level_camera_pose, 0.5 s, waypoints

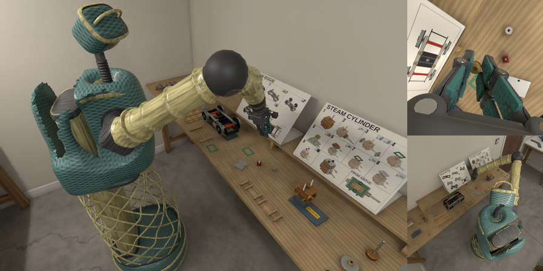R 301 689 938, 33 94 11, -65 31 -69, 16. Base. Camera 883, -2 60 80, 100 4 0
R575672485533594511435531431016 B500500500

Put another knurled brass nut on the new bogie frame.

R562672513530594517489522403000
